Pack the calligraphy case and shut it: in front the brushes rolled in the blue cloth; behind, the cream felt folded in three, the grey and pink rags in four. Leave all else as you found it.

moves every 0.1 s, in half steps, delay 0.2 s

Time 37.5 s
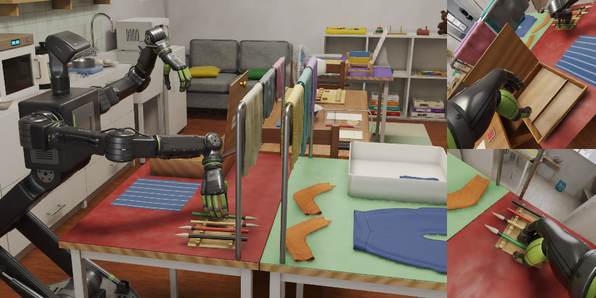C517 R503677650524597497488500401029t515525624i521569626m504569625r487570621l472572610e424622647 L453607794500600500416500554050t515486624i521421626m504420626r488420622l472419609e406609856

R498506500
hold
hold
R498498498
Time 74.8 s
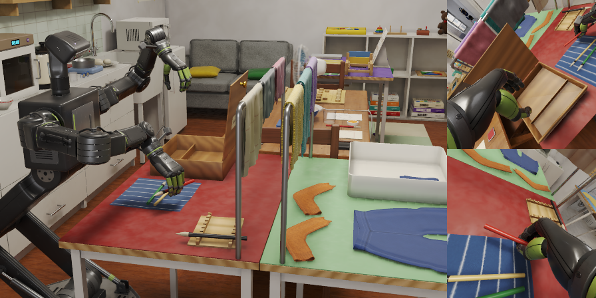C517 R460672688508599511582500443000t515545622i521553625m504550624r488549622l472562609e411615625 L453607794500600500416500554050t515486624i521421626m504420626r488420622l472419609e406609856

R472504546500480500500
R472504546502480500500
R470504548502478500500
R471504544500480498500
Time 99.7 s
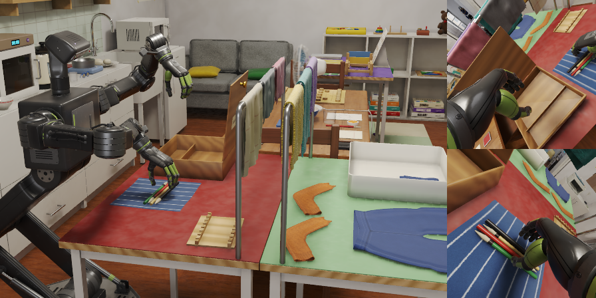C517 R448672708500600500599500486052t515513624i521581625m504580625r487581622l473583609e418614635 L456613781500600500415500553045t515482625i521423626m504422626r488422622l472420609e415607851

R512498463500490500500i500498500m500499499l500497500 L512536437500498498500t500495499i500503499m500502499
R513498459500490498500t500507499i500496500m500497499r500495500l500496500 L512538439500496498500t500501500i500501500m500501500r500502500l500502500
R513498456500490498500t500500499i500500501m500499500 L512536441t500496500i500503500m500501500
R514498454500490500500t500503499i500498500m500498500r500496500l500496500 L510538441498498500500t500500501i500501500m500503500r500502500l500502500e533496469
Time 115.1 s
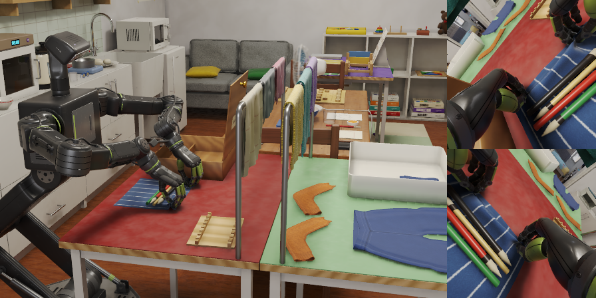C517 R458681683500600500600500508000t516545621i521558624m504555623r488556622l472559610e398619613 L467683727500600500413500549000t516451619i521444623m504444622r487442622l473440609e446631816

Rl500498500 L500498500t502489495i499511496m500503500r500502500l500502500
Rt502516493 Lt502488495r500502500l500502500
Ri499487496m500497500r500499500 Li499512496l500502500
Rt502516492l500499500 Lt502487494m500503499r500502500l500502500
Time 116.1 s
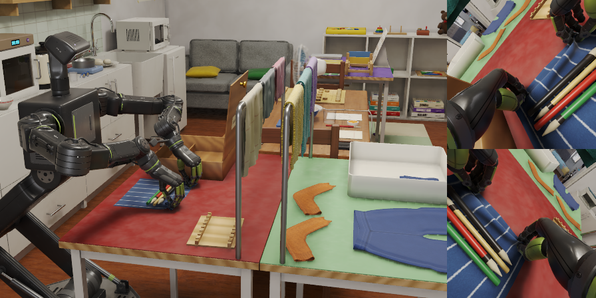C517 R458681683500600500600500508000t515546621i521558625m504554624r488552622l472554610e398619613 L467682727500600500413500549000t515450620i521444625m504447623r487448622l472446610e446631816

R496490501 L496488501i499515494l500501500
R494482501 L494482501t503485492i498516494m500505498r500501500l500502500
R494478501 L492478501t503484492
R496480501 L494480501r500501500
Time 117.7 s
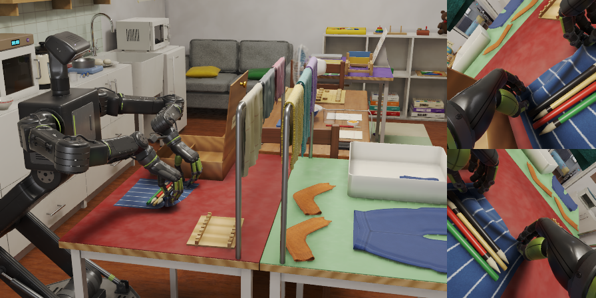C517 R457677683500600500600500508000t515547621i521558625m504554624r488551622l472553610e397617613 L466679726498600501408498538035t514478624i522428626m504429625r487431622l472430609e448630813

L500512500
L498508502t500500501
Lt500499501i500501499
hold
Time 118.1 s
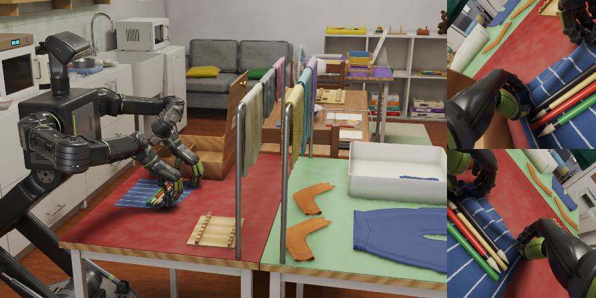C517 R457677683500600500600500508000t515547621i521558625m504554624r488551622l472553610e397617613 L466681726498600501408498538038t515480624i521427626m504428625r487427622l472426609e448631812

hold
hold
L500500500
L500502500
L498504500
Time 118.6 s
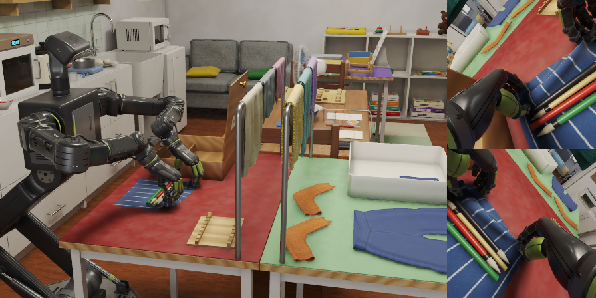C517 R457677683500600500600500508000t515547621i521558625m504554624r488551622l472553610e397617613 L466681726498600501408498538036t515479624i521428625m504428625r487427622l472426609e448631812

L498502502
L498502502
L498504502
hold
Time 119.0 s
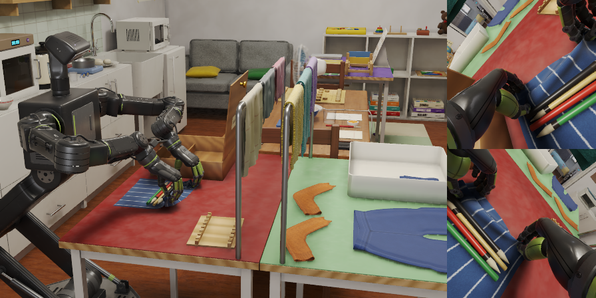C517 R457677683500600500600500508000t515547621i521558625m504554624r488551622l472553610e397617613 L466682726498600501408498538036t515479624i521428625m504428625r487427622l472426609e448632812

L498506502
hold
Li500500501
Lt501500500
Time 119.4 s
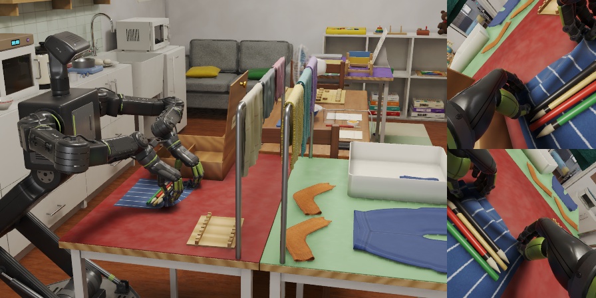C517 R457677683500600500600500508000t515547621i521558625m504554624r488551622l472553610e397617613 L467682726499600501408499538036t515479624i521428625m504428625r487427622l472426609e448632813

hold
hold
L496506501i499498500
Lt500495500i500505500m500504500r500506500l500506500
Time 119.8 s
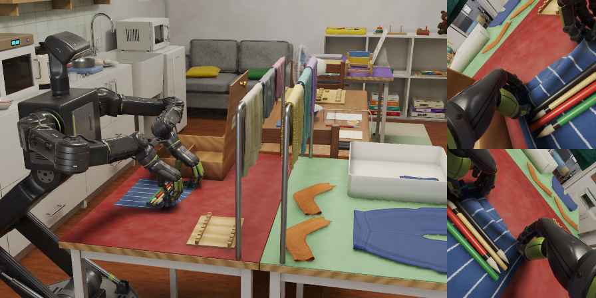C517 R457677683500600500600500508000t515547621i521558625m504554624r488551622l472553610e397617613 L467682726499600500408499538036t515479624i521429625m504428625r487427622l472426609e448632813

L496504501
Lt500495500m500504500r500506500l500505500
Lt500495500i500505500m500504500r500506500l500505500
Lt500496500i500505500m500504500r500506500l500505500
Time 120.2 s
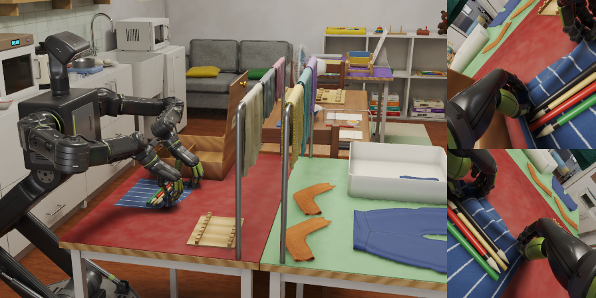C517 R457677683500600500600500508000t515547621i521558625m504554624r488551622l472553610e397617613 L467682726499600500408499538028t515475624i521432625m504431625r487432622l472431609e448632812

Lt500496500i500505500m500504500r500506500l501505500
Lt500496500i500506500m500505500r500506500l501505500
Lt500496500i500505500r500506500l500505500
Lt500495500i500506500m500505500r500506500l500504500
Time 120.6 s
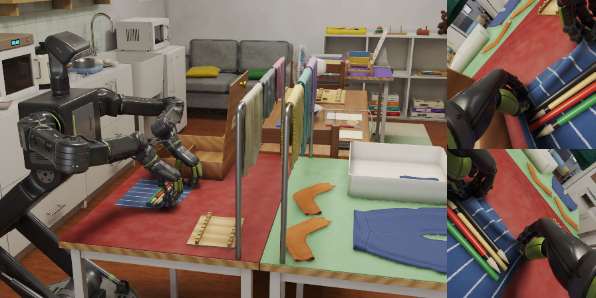C517 R457677683500600500600500508000t515547621i521558625m504554624r488551622l472553610e397617613 L467682726499600500408499538019t515470624i521437625m504436625r487439622l472437609e448632812

Lt500495500i500506500m500505500r500506500l500504500
Lt499495500i500506500m500505500r500506500l500505500
L498504502t499494500i500506500m500505500r500506499l500505500
Lt500494500i500506500m500505500r500505499l500505500
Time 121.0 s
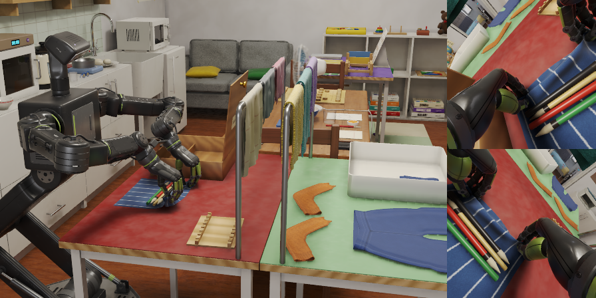C517 R457677683500600500600500508000t515547621i521558625m504554624r488551622l472553610e397617613 L467682726499600500408499538007t515465625i521444626m504442625r487447622l472442609e448632812

Lt500494500i500506499m500505500l500505500
Lt500493499i500506498m500505500l500505500
Lt500497499i500503499m500505500
L498502502t500496499i499504499m500501500
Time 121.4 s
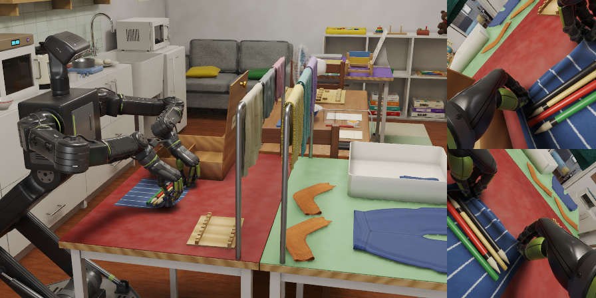C517 R457677683500600500600500508000t515547621i521558625m504554624r488551622l472553610e397617613 L467682726499600501408499538000t515461625i521448626m504448625r487453621l472449609e448632812

Lt501491497i499507498m500501499
L498504502t501486496i499509497m500502498
Lt502486495
hold
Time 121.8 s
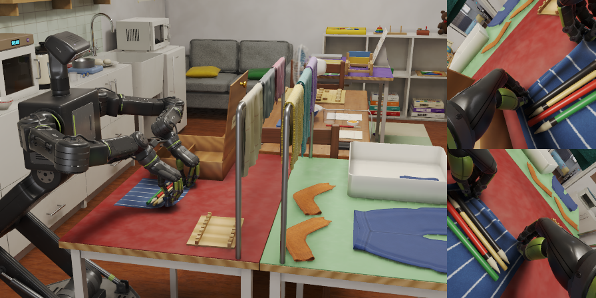C517 R457677683500600500600500508000t515547621i521558625m504554624r488551622l472553610e397617613 L466682726498600501408498539000t514460625i522449626m504450625r487453621l472451609e448632812

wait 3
L498500502
L498496502
L498490502
L498484502
L500484502
L500484502
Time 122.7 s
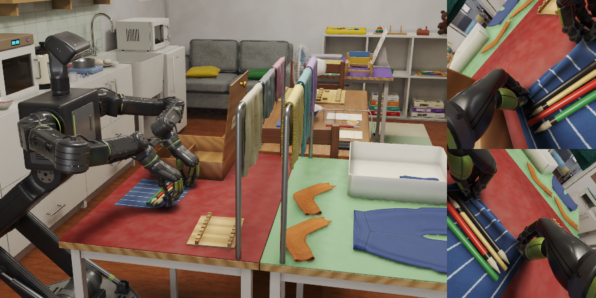C517 R457677683500600500600500508000t515547621i521558625m504554624r488551622l472553610e397617613 L466681726498600501408498538000t514460625i522449626m504450625r487453621l472451609e448631812

L498488500
L498492500
hold
hold
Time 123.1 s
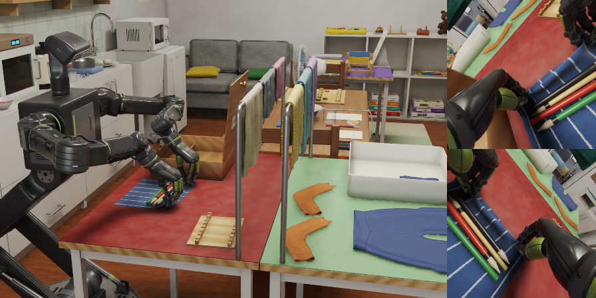C517 R457677683500600500600500508000t515547621i521558625m504554624r488551622l472553610e397617613 L466679726498600501408498538000t514460625i522449626m504450625r487453621l472451609e448630812

hold
hold
hold
hold
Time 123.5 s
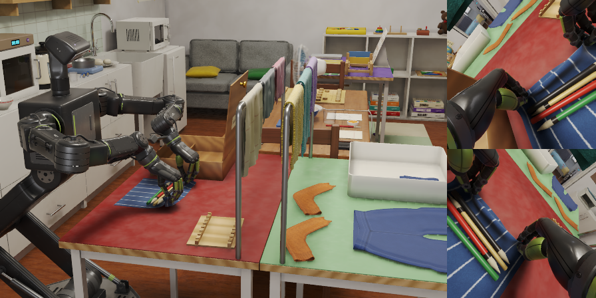C517 R457677683500600500600500508000t515547621i521558625m504554624r488551622l472553610e397617613 L466678726498600501408498538000t514460625i522449626m504450625r487453621l472451609e448630812

hold
hold
hold
hold
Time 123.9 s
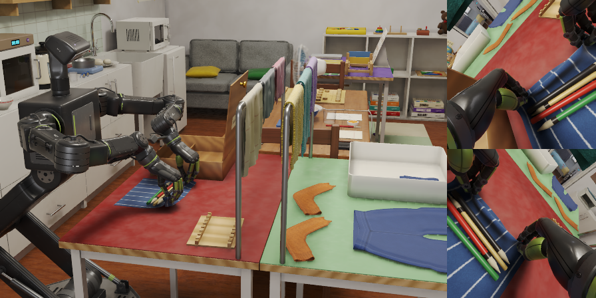C517 R457677683500600500600500508000t515547621i521558625m504554624r488551622l472553610e397617613 L466679726498600501408498538000t514460625i522449626m504450625r487453621l472451609e448630812

hold
hold
hold
hold
